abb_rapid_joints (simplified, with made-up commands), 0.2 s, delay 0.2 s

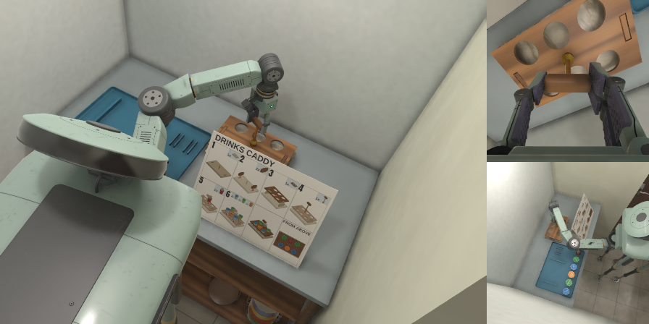R joints -21 103 77 79 79 105 157, 765 -187 180, 0 0 -100, 61 79 0, 55. Torso joints 618. Base. Camera -225 -311 1219, 61 9 -79, 30 -94 13
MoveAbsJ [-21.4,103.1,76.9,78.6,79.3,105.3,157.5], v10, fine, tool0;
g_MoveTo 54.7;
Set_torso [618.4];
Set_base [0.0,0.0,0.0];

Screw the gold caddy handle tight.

MoveAbsJ [-21.4,103.0,76.9,78.7,79.3,105.2,156.9], v10, fine, tool0;
g_MoveTo 69.7;
Set_base [-0.1,0.3,0.0];
